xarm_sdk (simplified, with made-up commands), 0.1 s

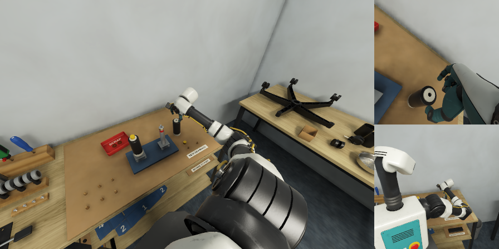R 495 -526 160, 0 0 -100, 95 -30 0, 44, tips 15 6 120, 15 87 121, 6 43 74, -10 40 66, -21 39 59. Base. Head -51 42. Camera 64 -71 701, 43 -57 -70, -78 -62 3
arm.set_servo_cartesian([494.7, -525.8, 160.3, -179.9, -0.1, 72.6])
arm.set_gripper_position(389)
arm.move_thumb(15.2, 6.3, 120.1)
arm.move_index(14.8, 87.3, 120.8)
arm.move_middle(6.2, 43.1, 73.7)
arm.move_ring(-9.9, 39.9, 66.0)
arm.move_little(-21.2, 38.9, 59.4)
base.move(0.0, 0.0, 0.0)
head.move(-51.4, 42.3)

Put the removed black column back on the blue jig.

arm.set_servo_cartesian([494.0, -525.7, 157.4, -180.1, 0.1, 72.6])
arm.set_gripper_position(386)
arm.move_thumb(14.3, 6.4, 120.2)
arm.move_middle(6.2, 43.3, 73.1)
arm.move_ring(-9.9, 40.1, 65.5)
arm.move_little(-21.4, 39.4, 59.0)
base.move(0.0, 0.2, 0.0)
